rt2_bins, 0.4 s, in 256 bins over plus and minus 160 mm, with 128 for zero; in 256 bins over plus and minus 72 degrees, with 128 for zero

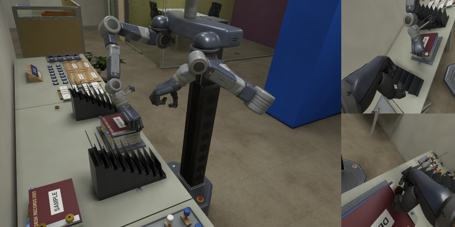R 363 88 95, 0 0 -100, -44 90 0, 20, tips 17 22 106, 17 71 108, 6 44 74, -10 40 65, -21 39 59. L 313 294 317, 0 -1 -100, -81 58 -1, 23, tips 17 -20 106, 17 -73 108, 6 -43 74, -10 -40 66, -21 -39 60. Base. Camera 745 1070 795, -45 -74 -49, -87 48 6

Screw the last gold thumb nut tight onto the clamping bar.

0 128 127 128 127 128 155 200 128 128 128 128 128 128 128 128 128 128 128 128 128 128 128 128 128 128 128 128 128 194 128 128 128 128 128 128 128 128 128 128 128 128 128 128 128 128 128 128
